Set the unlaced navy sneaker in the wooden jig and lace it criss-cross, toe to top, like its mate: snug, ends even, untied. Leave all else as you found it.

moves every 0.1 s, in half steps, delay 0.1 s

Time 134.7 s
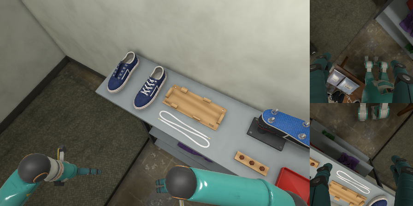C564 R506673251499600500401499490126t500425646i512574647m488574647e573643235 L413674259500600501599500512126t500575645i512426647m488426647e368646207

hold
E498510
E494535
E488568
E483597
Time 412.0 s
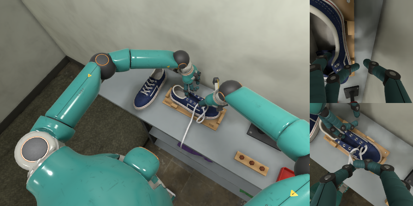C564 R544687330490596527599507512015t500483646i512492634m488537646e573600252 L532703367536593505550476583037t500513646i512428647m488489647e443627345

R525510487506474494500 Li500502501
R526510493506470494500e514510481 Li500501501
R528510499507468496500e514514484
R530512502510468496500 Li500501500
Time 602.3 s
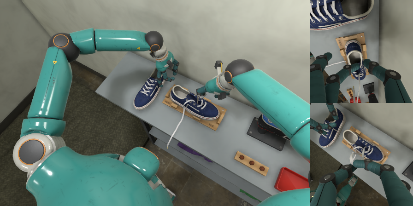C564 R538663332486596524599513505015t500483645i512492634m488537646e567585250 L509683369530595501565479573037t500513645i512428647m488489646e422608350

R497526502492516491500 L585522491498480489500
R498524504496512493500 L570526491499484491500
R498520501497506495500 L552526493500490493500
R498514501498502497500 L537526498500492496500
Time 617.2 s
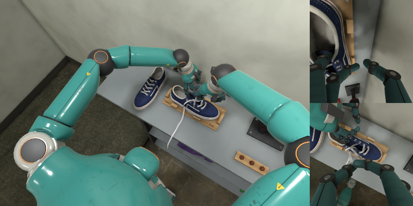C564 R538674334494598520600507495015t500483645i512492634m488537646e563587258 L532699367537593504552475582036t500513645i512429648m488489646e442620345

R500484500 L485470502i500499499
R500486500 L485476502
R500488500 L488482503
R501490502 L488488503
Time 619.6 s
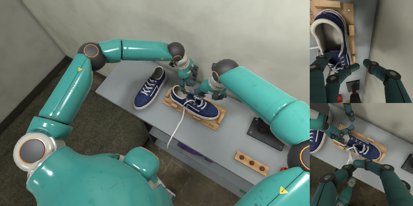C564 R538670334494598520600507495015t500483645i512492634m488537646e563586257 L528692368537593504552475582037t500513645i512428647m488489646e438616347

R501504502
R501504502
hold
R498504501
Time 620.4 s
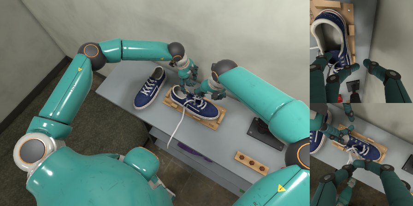C564 R538671335494598520600507495015t500483645i512492634m488537646e563587258 L528692368537593504552475582037t500513645i512428647m488489646e438616347

hold
hold
hold
hold
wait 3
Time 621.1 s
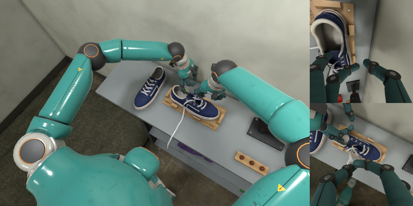C564 R538671335494598520600507495015t500483645i512492634m488537646e563587258 L528692368537593504552475582037t500513645i512428647m488489646e438616347

R501502502
hold
R498504501
R498504501
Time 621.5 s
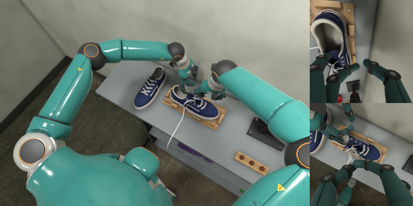C564 R538672335494598520600507495015t500483645i512492634m488537646e563587258 L528692368537593504552475582037t500513645i512428647m488489646e438616347

R500504500
R501504502
R501504502
hold
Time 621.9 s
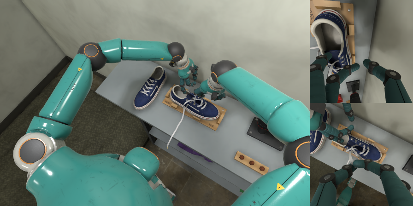C564 R538673335494598520600507495015t500483645i512492634m488537646e563588258 L528692368537593504552475582037t500513645i512428647m488489646e438616347

hold
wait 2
R500504500
R500508500
R500512500
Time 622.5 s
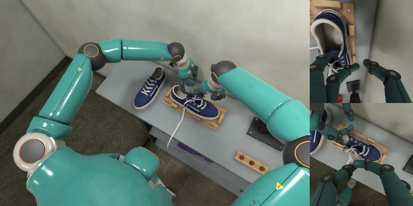C564 R538673335494598520600507495015t500483645i512492634m488537646e563588258 L528692368537593504552475582037t500513645i512428647m488489646e438616347

R501514497501500502500
R505518485502502503500
R508518471504502502500
R509516466504500502500e516490473
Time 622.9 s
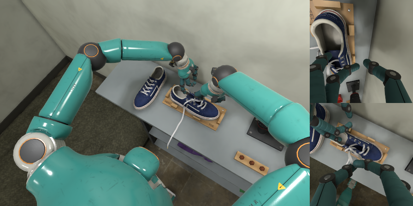C564 R539677333493598521599509494015t500483645i512492634m488537646e564589258 L528692368537593504552475582037t500513645i512428647m488489646e438616347

R511516465504500502500
R511518465504502502500
R511522465504502502500
R511524469504500502500 L500500500
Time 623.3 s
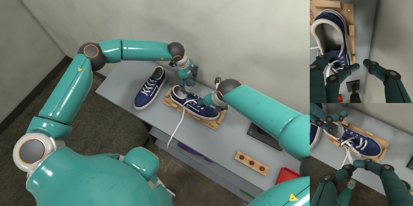C564 R541681325491596525599511494015t500483645i512492634m488537646e569587250 L528692368537593504552475582037t500513645i512428647m488489646e438616347

R512526471
R512528474
R512530474
R513530475
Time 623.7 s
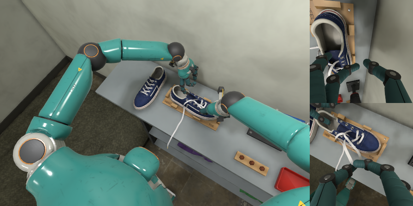C564 R544687319490596525599511494015t500483645i512492634m488537646e572589247 L528692368537593504552475582037t500513645i512428647m488489646e438616347

R511530476498500501500
R510534479498502504500
R508536483497504507500
R506536487495504508500e510522501
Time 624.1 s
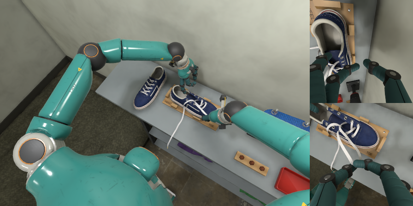C564 R546693315489596524599513493015t500483645i512492634m488537646e574592246 L528692368537593504552475582037t500513645i512428647m488489646e438616347

R505532492495504508500e508522505
R502522499497502507500e505518504
R499510506
R496504505
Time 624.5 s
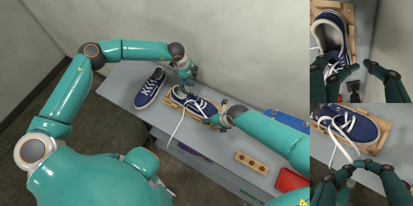C564 R546699314484596522598518491015t500483645i512492634m488537646e576597246 L528692368537593505552475582037t500513645i512428647m488489646e437615347

hold
hold
hold
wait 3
R501496502 L506506498
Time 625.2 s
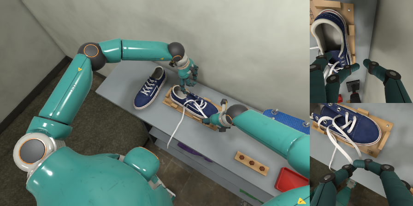C564 R546700314484596522598518491015t500483645i512492634m488537646e575597247 L528692368537593504552475582037t500513645i512428647m488489646e438616347

R503494501501498497500 L512512497
R503492501504496495500 L518522495
R504490500505494492500 L523526495
R504488500505494492500 L517526496
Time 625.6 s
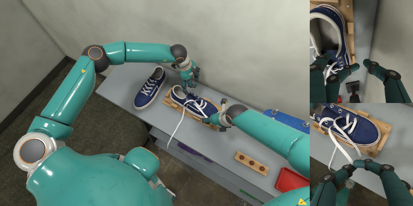C564 R547698314487596524599515494015t500483645i512492634m488537646e575595246 L532696367537593504552475582037t500513645i512428647m488489646e442619345

R504488500503494493500 L508524497
R503490501503494493500 L503522501
R503494501 L502522499
R502496499501498497500 L500518500
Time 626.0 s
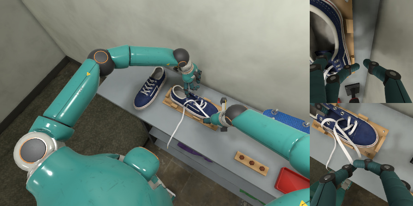C564 R547696314490596526599511498015t500483645i512492634m488537646e574593246 L533701367537593504552475582037t500513645i512428647m488489646e443622344

L498512501
R500500500
L500502500
hold
hold
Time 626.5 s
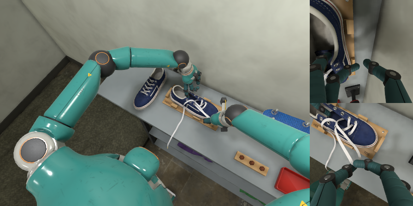C564 R547696314491596526599510498015t500483645i512492634m488537646e574592246 L533703367537593504552475582037t500513645i512428647m488489646e444623344

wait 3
R499502503500498500500
R502506506502496499500
R502504511502494499500
R500496514501492497500
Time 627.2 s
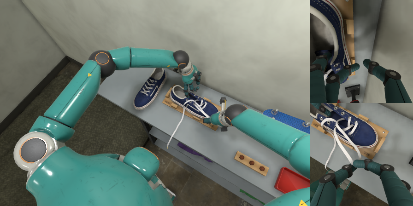C564 R548696315491596526600510500015t500483645i512492634m488537646e574593247 L533703367537593504552475582037t500513645i512428647m488489646e444623344

R496490517
R495486515502496499500
R495484515502496499500
R496484517502496499500
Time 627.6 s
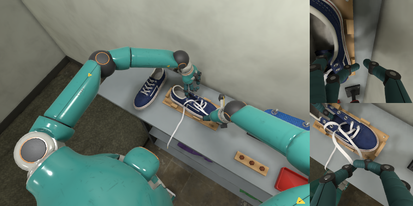C564 R547694318491596526600508505015t500483645i512492634m488537646e573593248 L533702367537593504552475582037t500513645i512428647m488489646e444623344

R495484518500496500500
R494486516500496500500
R493488519501494497500 L500496500
R493492519501492497500 L500490500
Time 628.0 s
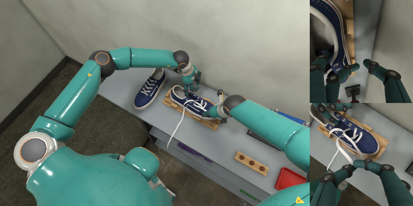C564 R546691322491596526599508508015t500483645i512492634m488537646e572593249 L533702367537593504552475582037t500513645i512428647m488489646e444623344

R494496516502494499500 L500480500
R498500511502496499500 L500472500
R500500507 L497464499500502500500
L495462496499506503500
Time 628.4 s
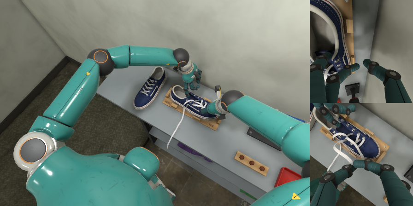C564 R545690325491596526599506512015t500483645i512492634m488537646e572594251 L533699367537593505552475582037t500513645i512428647m488489646e443621345

L486474490500516507500
L476490485499526510500
L469500482500532512500
L465504479499534513500
